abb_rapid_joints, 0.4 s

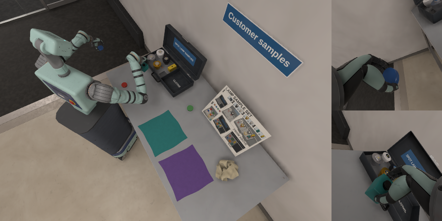R joints 34 28 -16 118 65 -131 88, 492 -195 166, 0 -1 -100, 99 -12 0, 50, tips 14 8 104, 18 70 105, 3 70 105. L joints 30 44 -14 121 72 -116 77, 481 255 170, 0 0 -100, -100 -1 0, 45, tips 13 -11 104, 17 -68 105, 3 -69 106. Torso joints 295. Base. Camera -211 -812 1207, 37 22 -90, 49 -87 -2
T_ROB_R: MoveAbsJ [33.8,28.3,-16.5,118.2,64.8,-131.2,87.7], vmax, fine, tool0;
T_ROB_R: g_MoveTo 50.2;
T_ROB_R: Set_thumb [13.7,7.5,104.4];
T_ROB_R: Set_index [17.9,70.1,105.3];
T_ROB_R: Set_middle [3.3,70.5,105.1];
T_ROB_L: MoveAbsJ [30.1,43.7,-14.3,120.9,71.9,-115.9,77.1], vmax, fine, tool0;
T_ROB_L: g_MoveTo 44.5;
T_ROB_L: Set_thumb [12.9,-11.2,104.4];
T_ROB_L: Set_index [17.3,-67.5,105.3];
T_ROB_L: Set_middle [3.0,-69.0,105.5];
Set_torso [294.8];
Set_base [0.0,0.0,0.0];

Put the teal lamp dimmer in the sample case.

T_ROB_R: MoveAbsJ [34.1,28.0,-16.7,117.9,64.7,-131.4,87.8], vmax, fine, tool0;
T_ROB_R: g_MoveTo 35.3;
T_ROB_R: Set_thumb [14.8,35.0,98.8];
T_ROB_R: Set_index [16.9,52.0,102.3];
T_ROB_R: Set_middle [4.1,59.5,103.1];
T_ROB_L: MoveAbsJ [29.9,43.8,-14.1,120.6,71.8,-115.4,76.5], vmax, fine, tool0;
T_ROB_L: g_MoveTo 29.4;
T_ROB_L: Set_thumb [13.0,-28.2,101.4];
T_ROB_L: Set_index [17.1,-56.1,103.3];
T_ROB_L: Set_middle [4.0,-62.1,104.5];
Set_base [2.6,3.0,0.2];
